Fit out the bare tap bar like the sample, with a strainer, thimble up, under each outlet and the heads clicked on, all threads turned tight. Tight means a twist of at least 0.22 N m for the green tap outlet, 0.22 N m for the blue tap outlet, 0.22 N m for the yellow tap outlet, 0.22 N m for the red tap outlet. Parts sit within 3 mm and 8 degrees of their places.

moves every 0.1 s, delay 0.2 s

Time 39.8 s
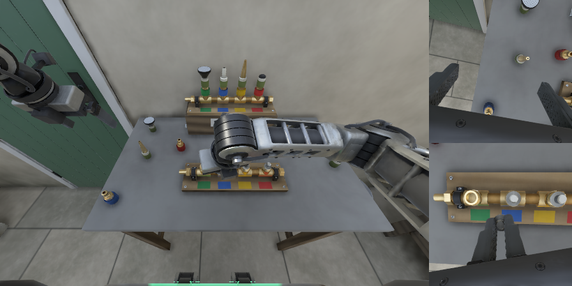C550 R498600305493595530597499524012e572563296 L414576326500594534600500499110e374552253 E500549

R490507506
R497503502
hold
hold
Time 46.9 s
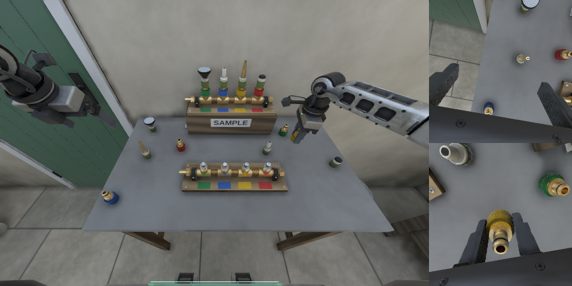C550 R574611343500600500504500600033e608550279 L414576326501594534600500499110e374552253 E500549

R469492485500450500500
R470492485500450500500
R470492485499450500500
R470492485499451500500
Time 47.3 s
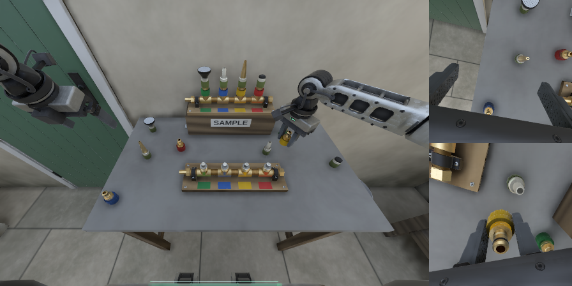C550 R559606335500600501428500569033e606549280 L414576326501594534600500499110e374552253 E500549

R471492485500451500500e492495509
R470492484500450500500e491493510
R469491484500450500500
R467491483499450500500
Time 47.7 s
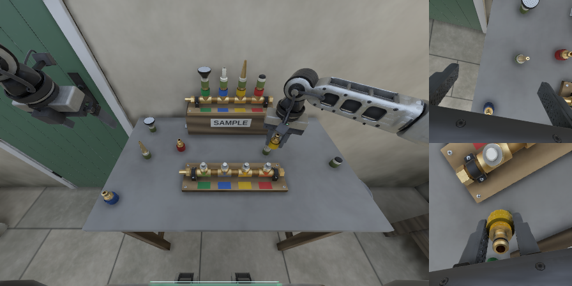C550 R548603329500600500401500511033e603547284 L414576326500594534600500499110e374552253 E500549

R466491482499450500500
R464491480500451500500
R464493479500455500500
R473500481500472500500
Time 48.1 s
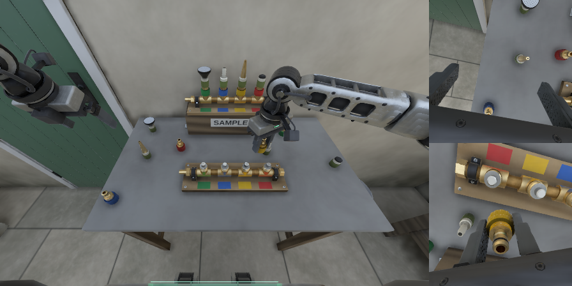C550 R533599322500600500420500440033e596545290 L414576326500594534600500499110e374552253 E500549

R484507485499489501500
R493506491
R498502497500500500500
hold
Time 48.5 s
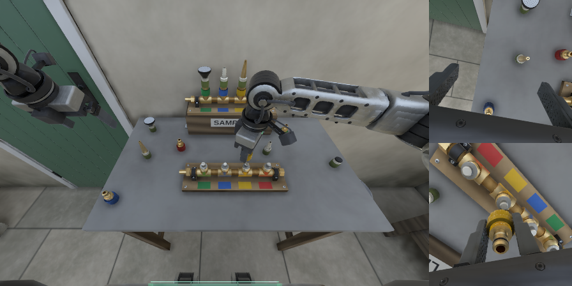C550 R523600314500600499447499416033e592547293 L414576326501594534600500499110e374552253 E500549

hold
R504503498500497500500
R507507496500495500500
R507509496500495500500
